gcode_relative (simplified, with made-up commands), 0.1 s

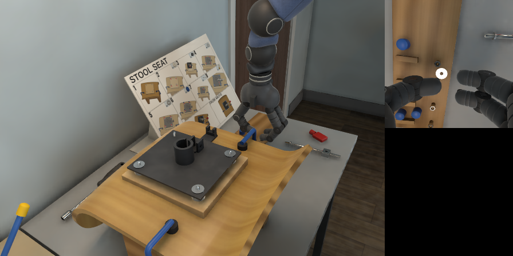R 204 -849 55, -2 1 -100, -63 78 2, 19, tips 0 -22 159, 15 20 160, -15 20 160. Base. Camera 601 -107 625, -21 -81 -54, -95 29 -7

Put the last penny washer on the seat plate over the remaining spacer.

G91 G1 X0.6 Y-0.7 Z-0.2 A0.0 B0.0 C0.0 S18.9
